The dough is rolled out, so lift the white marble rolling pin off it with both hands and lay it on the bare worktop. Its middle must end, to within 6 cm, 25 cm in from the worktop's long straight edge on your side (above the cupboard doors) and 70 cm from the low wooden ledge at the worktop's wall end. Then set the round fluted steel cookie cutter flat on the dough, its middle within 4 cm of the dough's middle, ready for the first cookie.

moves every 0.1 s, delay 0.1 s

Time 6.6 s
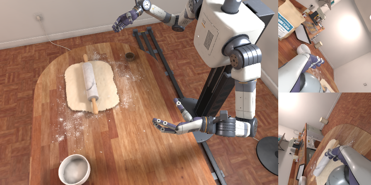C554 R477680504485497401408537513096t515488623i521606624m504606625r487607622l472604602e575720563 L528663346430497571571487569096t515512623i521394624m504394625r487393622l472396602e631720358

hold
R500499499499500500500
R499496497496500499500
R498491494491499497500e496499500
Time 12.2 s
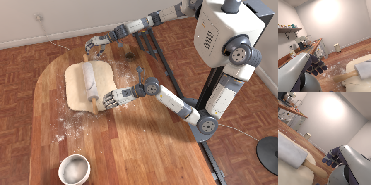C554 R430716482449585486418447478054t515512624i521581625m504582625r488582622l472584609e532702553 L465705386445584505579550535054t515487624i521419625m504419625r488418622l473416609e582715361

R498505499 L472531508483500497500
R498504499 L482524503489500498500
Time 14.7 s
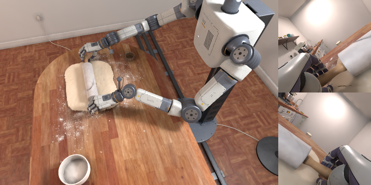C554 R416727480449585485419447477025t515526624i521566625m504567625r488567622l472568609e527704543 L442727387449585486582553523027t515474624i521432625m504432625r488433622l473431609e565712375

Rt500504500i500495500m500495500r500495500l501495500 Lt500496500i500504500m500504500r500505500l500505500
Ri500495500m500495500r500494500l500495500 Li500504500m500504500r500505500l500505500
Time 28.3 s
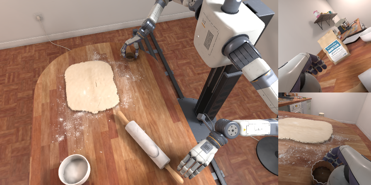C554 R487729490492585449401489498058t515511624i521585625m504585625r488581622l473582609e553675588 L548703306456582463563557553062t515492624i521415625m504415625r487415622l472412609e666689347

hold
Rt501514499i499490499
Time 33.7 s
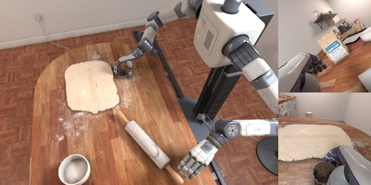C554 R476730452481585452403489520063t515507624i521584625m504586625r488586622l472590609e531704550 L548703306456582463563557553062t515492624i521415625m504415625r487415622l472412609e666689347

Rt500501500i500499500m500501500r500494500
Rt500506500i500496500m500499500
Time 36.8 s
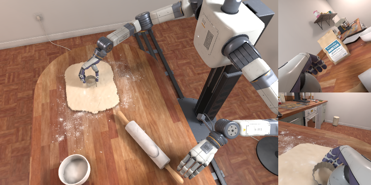C554 R430723433502585448402490480057t514509625i521581625m504583626r487578621l472579609e510687523 L548703306456582463563557553062t515492624i521415625m504415625r487415622l472412609e666689347

R499507500
hold
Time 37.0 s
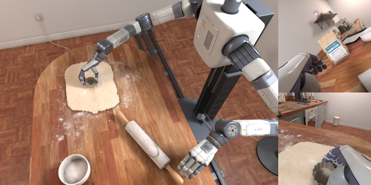C554 R429727433502585448403489480057t514509625i521581626m504582625r487577621l472579609e511689522 L548703306456582463563557553062t515492624i521415625m504415625r487415622l472412609e666689347

hold
R500499501t500511499i500494499m500496499r500499500
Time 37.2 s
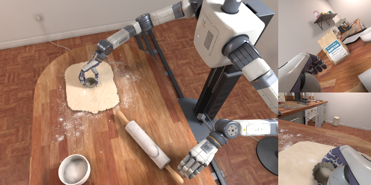C554 R429727433501585448403489480057t515509625i521581626m504582625r487577621l472579609e511689522 L548703306456582463563557553062t515492624i521415625m504415625r487415622l472412609e666689347

R500498502t500504500i500498500m500499500
R500497502t500499500i500501500m500501500r500501500l500501500
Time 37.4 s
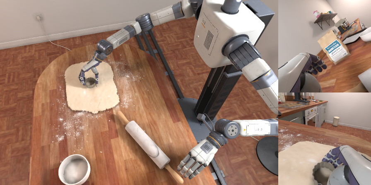C554 R429727433501585448403489480057t515509625i521581625m504582625r487577621l472579609e511689522 L548703306456582463563557553062t515492624i521415625m504415625r487415622l472412609e666689347

R500496502t500497500i500503500m500503500r500503500l500504500
R500490505t500495500i500505500m500505500r500506500l500506500
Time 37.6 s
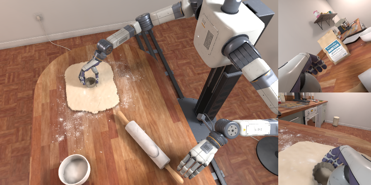C554 R429726433501585448403489480061t515507625i521583626m504584625r487579621l472580609e511688523 L548703306456582463563557553062t515492624i521415625m504415625r487415622l472412609e666689347

R500484510t500485500i500516500m500515500r500518500l500518497
R500476514t500489500m500513500l501515497
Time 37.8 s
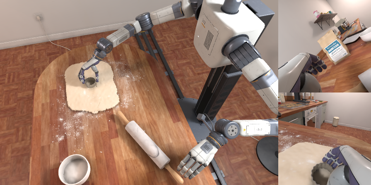C554 R429724435501585448403489480067t515504625i521586626m504587625r487582621l472584609e511688524 L548703306456582463563557553062t515492624i521415625m504415625r487415622l472412609e666689347

R502469518r500513500e497486520
R506463518l500503499e497483523
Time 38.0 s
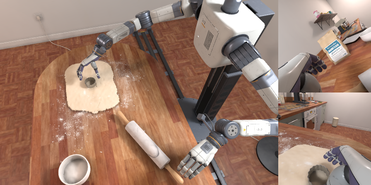C554 R429718438501585448403489480088t515494625i521598626m504597625r487595621l472597606e511687527 L548703306456582463563557553062t515492624i521415625m504415625r487415622l472412609e666689347

R511461516
R515464512
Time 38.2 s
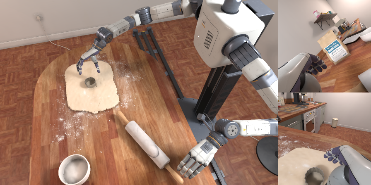C554 R431710442501585448403489480088t515495625i521598626m504598625r487599622l472598606e510683532 L548703306456582463563557553062t515492624i521415625m504415625r487415622l472412609e666689347

R515467509
R512475506
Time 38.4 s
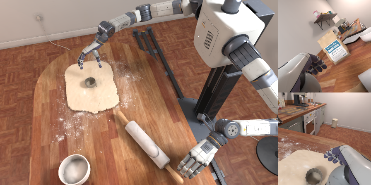C554 R434702444501585448403489480088t515495625i521598626m504598625r487599622l472598606e510680537 L548703306456582463563557553062t515492624i521415625m504415625r487415622l472412609e666689347

R508483504
R504492501
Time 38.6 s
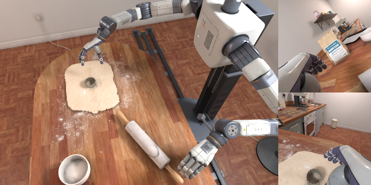C554 R437697445501585448403489480088t515495625i521598626m504598625r487599622l472598606e510679539 L548703306456582463563557553062t515492624i521415625m504415625r487415622l472412609e666689347

hold
R500500500
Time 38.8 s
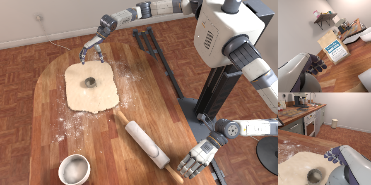C554 R438696445501585448403489480088t515495625i521598626m504598625r487599622l472598606e510678540 L548703306456582463563557553062t515492624i521415625m504415625r487415622l472412609e666689347

hold
hold
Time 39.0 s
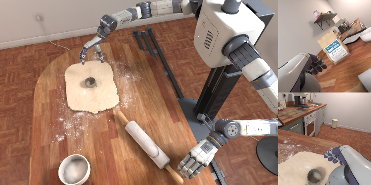C554 R438696445501585448403489480088t515495625i521598626m504598625r487599622l472598606e510678540 L548703306456582463563557553062t515492624i521415625m504415625r487415622l472412609e666689347

hold
hold
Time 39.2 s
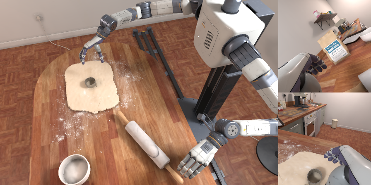C554 R438696445501585448403489480088t515495625i521598626m504598625r487599622l472598606e510678540 L548703306456582463563557553062t515492624i521415625m504415625r487415622l472412609e666689347

hold
hold
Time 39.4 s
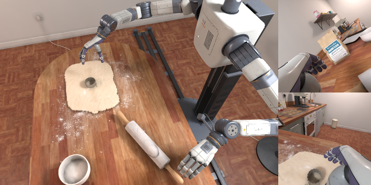C554 R437696445501585448403489480088t515495625i521598626m504598625r487599622l472598606e510678540 L548703306456582463563557553062t515492624i521415625m504415625r487415622l472412609e666689347

done
